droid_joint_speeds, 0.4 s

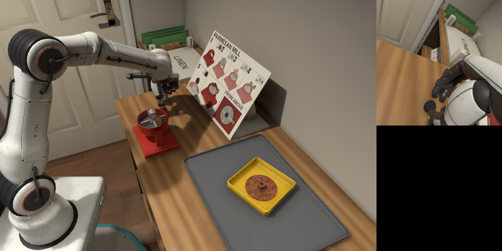R joints -52 22 101 31 41 -80, 362 557 48, -1 -1 -100, -3 100 -1, 35, tips 21 38 176, 33 94 178, 8 94 178, -14 58 94, -30 56 85. Torso joints 395. Camera 528 -448 786, -4 75 -66, 100 2 -4

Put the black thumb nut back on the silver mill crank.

[0.00, 0.08, 0.05, 0.16, -0.11, -0.13, 0.74, 0.000, 0.000, 0.000, 0.000, 0.000, 0.000, 0.000, 0.000, 0.000, 0.000, 0.000, 0.000, 0.000, 0.000, 0.000, 0.000]
